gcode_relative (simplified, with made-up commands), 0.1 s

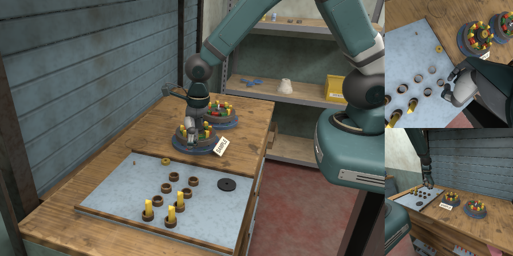R 488 132 113, -15 58 -80, 20 -77 -60, 2, tips 18 34 107, 18 60 108, 7 44 74. Base. Camera 270 846 571, 25 -85 -46, -95 -30 3

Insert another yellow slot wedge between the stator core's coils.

G91 G1 X-3.2 Y27.8 Z-0.7 A0.0 B0.0 C-3.0 S2.3
